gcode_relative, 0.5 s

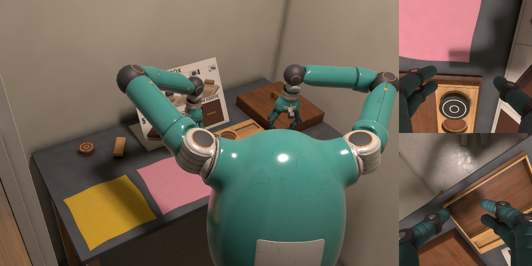R 364 -105 210, 0 0 -100, 0 100 0, 42, tips 0 -30 145, 12 29 147, -12 29 147. L 459 223 98, 1 -1 -100, 86 50 0, 77, tips 0 48 146, 12 -47 147, -12 -47 147. Base. Camera -805 304 1145, 77 -7 -63, -5 -100 5

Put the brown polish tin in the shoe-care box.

T2 G91 G1 X-34.8 Y143.1 Z-1.1 A0.4 B0.1 C0.0 S78.1
